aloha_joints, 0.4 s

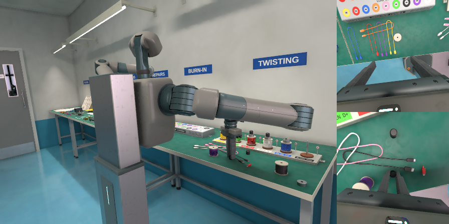R joints 73 49 -87 130 -105 90 -75, 453 -213 20, 0 0 -100, -41 -91 0, 20. L joints -9 119 16 120 117 -81 34, 430 448 283, 0 0 -100, 0 -100 0, 128. Torso joints 662. Base. Camera -482 -752 456, 66 73 -16, 73 -68 -6
[-0.154, 2.069, 0.277, 2.098, 2.047, -1.408, 0.598, 1.00, 1.274, 0.850, -1.513, 2.263, -1.831, 1.569, -1.310, 0.16, 0.662, 0.000, 0.000, 0.000]

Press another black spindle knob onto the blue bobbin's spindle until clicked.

[-0.153, 2.068, 0.276, 2.099, 2.047, -1.408, 0.598, 1.00, 1.356, 0.856, -1.458, 2.287, -1.714, 1.626, -1.299, 0.01, 0.662, 0.000, 0.000, 0.000]
